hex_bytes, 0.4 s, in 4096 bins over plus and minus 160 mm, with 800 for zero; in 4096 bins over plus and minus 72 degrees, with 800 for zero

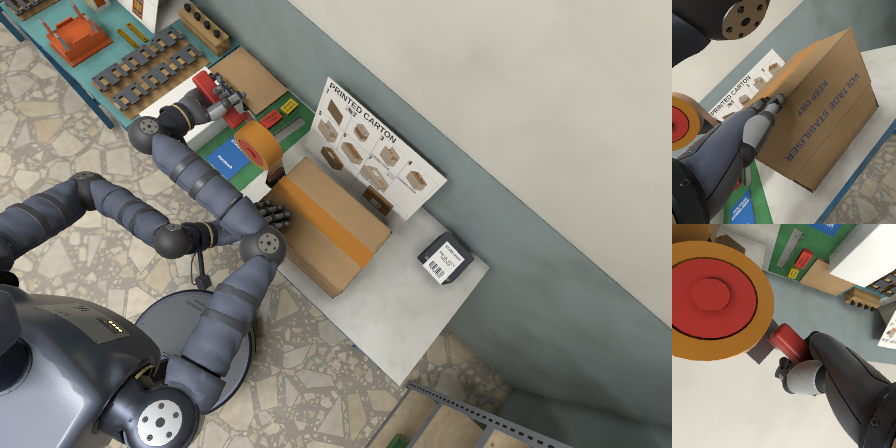R -116 702 508, 80 -33 51, 0 84 54, 0, tips 25 62 108, 21 41 76, 6 36 72, -8 30 70, -23 42 88. L -90 921 228, 29 95 14, -86 32 -39, 30, tips 56 -104 74, 27 -143 97, 4 -154 101, -17 -144 98, -40 -123 85. Base. Camera 1969, 12 95 28, 99 -13 0

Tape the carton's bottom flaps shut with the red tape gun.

8A080E80F8087E47C0FFF800800800800800800800800800800800800800800800800800800800800800D808008008008008008008017EE7F47F57F17FB800800800800800800
